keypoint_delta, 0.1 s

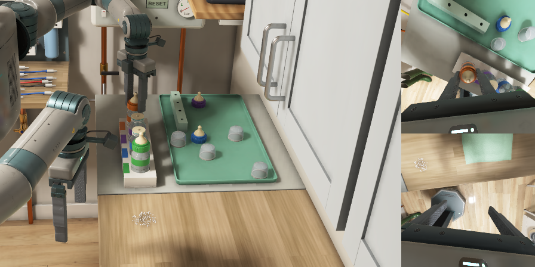R -212 869 1095, 0 100 0, -12 0 -99, 128. L -131 942 1756, 1 100 0, 71 -1 -71, 49. Base. Camera 1052, 4 51 86, 100 -8 0

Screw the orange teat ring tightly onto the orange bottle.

R500500500 L500500500509500491490500509 B500500500
